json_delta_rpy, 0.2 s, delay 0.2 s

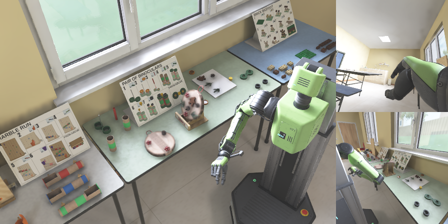R 393 -163 72, 70 51 -49, 63 -14 76, 23, tips 15 20 124, 15 73 126, 6 43 74, -10 40 66. Base. Camera 1184 330 1480, -49 -52 -70, -68 73 -6

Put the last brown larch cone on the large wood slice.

{"base": {"forward": 0.3, "left": 0.0, "turn_left": -5.1}}
